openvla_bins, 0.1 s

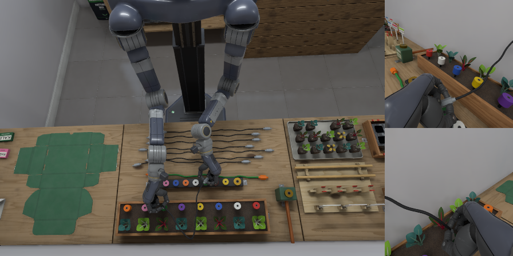R -121 330 960, 48 76 43, -78 60 -19, 0, tips 18 36 106, 19 56 107, 7 44 74, -10 40 66, -21 39 59. L 57 246 1048, -34 85 41, -85 -47 25, 3, tips 17 -34 106, 18 -58 108, 6 -45 63, -10 -43 56, -22 -42 51. Base. Camera 1143, -5 -37 -93

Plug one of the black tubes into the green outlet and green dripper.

128 128 129 128 128 128 1 128 128 128 128 130 129 128 128 129 128 128 128 128 128 129 128 128 128 128 128 128 0 128 128 128 128 128 128 128 128 128 128 128 128 128 128 128 128 128 128
